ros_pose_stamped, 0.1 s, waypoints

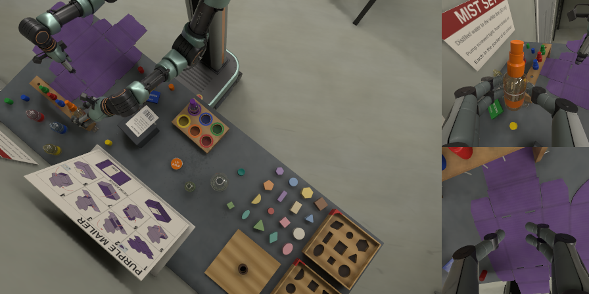R 522 -192 106, 3 6 -100, -25 -97 -6, 34, tips 0 -26 146, 12 25 147, -12 25 146. L 635 42 224, 52 -66 -54, -86 -43 -30, 31, tips 0 23 144, 12 -25 147, -12 -24 146. Base. Camera 565 620 1303, -13 -10 -99, -62 78 0
right_pose: {position: {x: 0.5218, y: -0.1923, z: 0.1063}, orientation: {x: -0.991, y: 0.126, z: -0.011, w: 0.031}}
right_gripper: {position: 0.0337}
right_thumb: {thumb_x: 0.0000, thumb_y: -0.0261, thumb_z: 0.1457}
right_index: {index_x: 0.0115, index_y: 0.0246, index_z: 0.1469}
right_middle: {middle_x: -0.0115, middle_y: 0.0249, middle_z: 0.1464}
left_pose: {position: {x: 0.6346, y: 0.0418, z: 0.2238}, orientation: {x: 0.707, y: -0.520, z: 0.461, w: 0.130}}
left_gripper: {position: 0.0306}
left_thumb: {thumb_x: 0.0000, thumb_y: 0.0231, thumb_z: 0.1441}
left_index: {index_x: 0.0115, index_y: -0.0249, index_z: 0.1468}
left_middle: {middle_x: -0.0115, middle_y: -0.0241, middle_z: 0.1464}
base: {forward: 0.0000, left: 0.0000, turn_left: 0.000}

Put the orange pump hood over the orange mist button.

right_pose: {position: {x: 0.4875, y: -0.2174, z: 0.0867}, orientation: {x: -0.991, y: 0.130, z: 0.005, w: -0.002}}
right_thumb: {thumb_x: 0.0000, thumb_y: -0.0260, thumb_z: 0.1458}
right_index: {index_x: 0.0115, index_y: 0.0245, index_z: 0.1470}
right_middle: {middle_x: -0.0115, middle_y: 0.0256, middle_z: 0.1471}
left_pose: {position: {x: 0.6351, y: 0.0420, z: 0.2234}, orientation: {x: 0.709, y: -0.519, z: 0.459, w: 0.130}}
left_gripper: {position: 0.0163}
left_thumb: {thumb_x: 0.0000, thumb_y: -0.0060, thumb_z: 0.1313}
left_index: {index_x: 0.0115, index_y: 0.0008, index_z: 0.1372}
left_middle: {middle_x: -0.0115, middle_y: 0.0010, middle_z: 0.1372}
base: {forward: 0.0001, left: -0.0001, turn_left: 0.000}
